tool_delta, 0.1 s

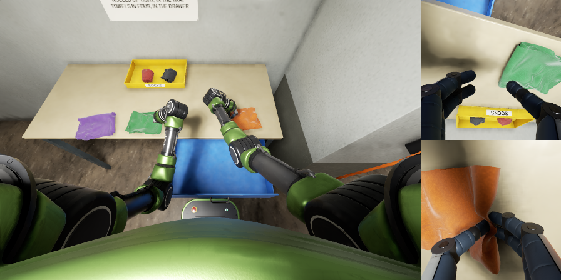R 123 790 555, 20 98 5, -97 21 -12, 0, tips 0 -8 144, 12 5 147, -12 7 146. L -244 712 481, -15 90 41, -98 -8 -19, 43, tips 0 31 145, 12 -30 146, -12 -29 147. Base. Head 0 63. Camera 1644, 0 89 45, 100 0 0

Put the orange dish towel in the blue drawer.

R500488476501494501500t500521489i500481491m500483492 L500500500500500500501t500500500i500500500m500500500 B500500500 E500500
